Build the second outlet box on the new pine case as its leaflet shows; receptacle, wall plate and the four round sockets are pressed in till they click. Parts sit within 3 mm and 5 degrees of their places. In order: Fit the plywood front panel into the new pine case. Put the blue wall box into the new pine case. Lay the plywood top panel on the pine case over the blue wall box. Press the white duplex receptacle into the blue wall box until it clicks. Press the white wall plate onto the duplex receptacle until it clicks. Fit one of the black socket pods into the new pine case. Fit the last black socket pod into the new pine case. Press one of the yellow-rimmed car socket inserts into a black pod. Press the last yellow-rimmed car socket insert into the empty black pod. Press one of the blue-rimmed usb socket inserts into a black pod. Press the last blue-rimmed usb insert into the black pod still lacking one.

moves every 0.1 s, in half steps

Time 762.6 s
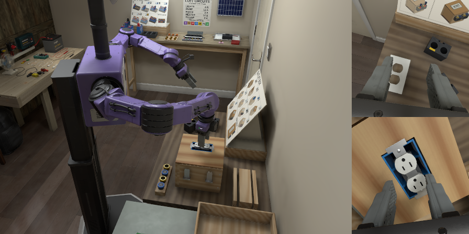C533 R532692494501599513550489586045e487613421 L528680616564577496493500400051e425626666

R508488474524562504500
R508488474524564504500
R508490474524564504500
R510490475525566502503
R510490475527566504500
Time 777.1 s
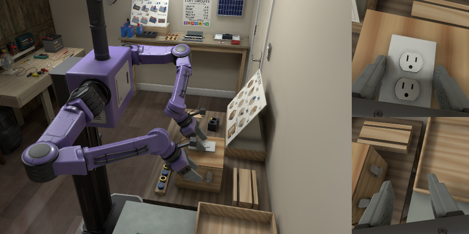C533 R521680432563577512519500402051e408634395 L533697496560579490483500402071e507623580

L500508500
hold
L500504500500500500511
hold
hold
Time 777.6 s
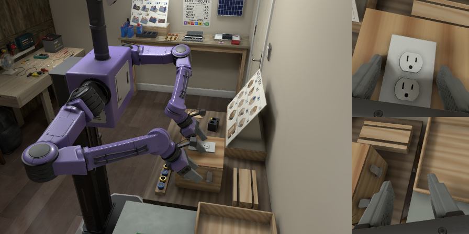C533 R521680432563577512519500402051e408634395 L533698496560579490483501401082e507623579

hold
hold
L499500502
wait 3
L500478500
L501452503
L497422515501502506500
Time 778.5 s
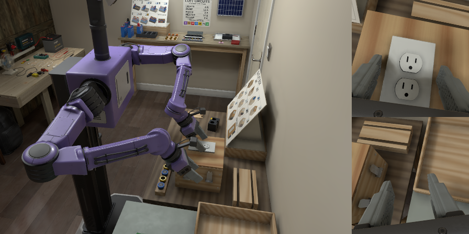C533 R521680432563577512519500402051e408634395 L533695496560579490483500401082e507622580

L496408534502502508500
L493422568502502511500
L491448603503504514500
L489484628503504517500
L486512638503504517503
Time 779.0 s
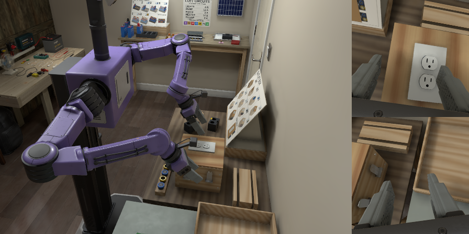C533 R521681432563577512519500402051e408634395 L532682510554584490480500402082e506614597

L481530642504504519500
L477538641504504519500
L474540642505504521500
L470540641505506521500
L467540642505506521500
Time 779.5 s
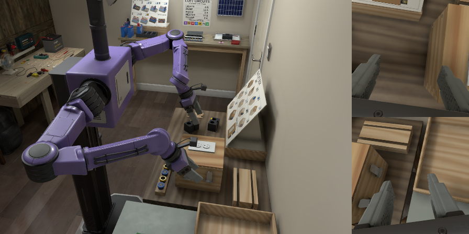C533 R521680432563577512519500402051e408634395 L528688539542590490477500403085e498616624

L463540640505506521504
L461538640505504521500
L459538639505504521500
L455538638507506522500
L452538639507506522500
